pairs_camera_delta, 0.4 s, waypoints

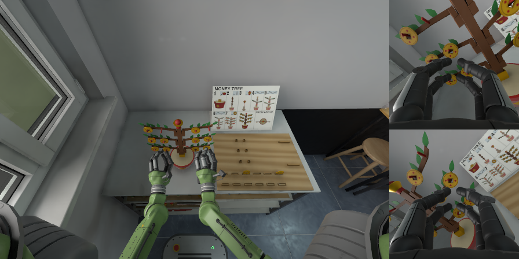R 51 108 757, -2 -82 57, 70 39 59, 9, tips 18 -13 147, 18 12 147, -18 12 147, -18 -12 147. L -153 117 762, -2 -82 57, 77 35 53, 10, tips 18 13 146, 18 -12 146, -18 -13 147, -18 12 146. Base. Head 0 52. Camera 891, 0 -61 -79

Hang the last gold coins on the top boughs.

R: position x=+83 y=+113 z=+41 rotation rx=-5.6 ry=+21.5 rz=-16.3 grip=+36 thumb thumb_x=+0 thumb_y=-18 thumb_z=+0 index index_x=+0 index_y=+19 index_z=+0 middle middle_x=+0 middle_y=+18 middle_z=+0 ring ring_x=+0 ring_y=-18 ring_z=+0 | L: position x=+94 y=+105 z=+38 rotation rx=-5.2 ry=+22.3 rz=-15.9 grip=+36 thumb thumb_x=+0 thumb_y=+18 thumb_z=+0 index index_x=+0 index_y=-19 index_z=+0 middle middle_x=+0 middle_y=-19 middle_z=+0 ring ring_x=+0 ring_y=+18 ring_z=+0 | base forward=+0 left=+0 turn_left=+0.0
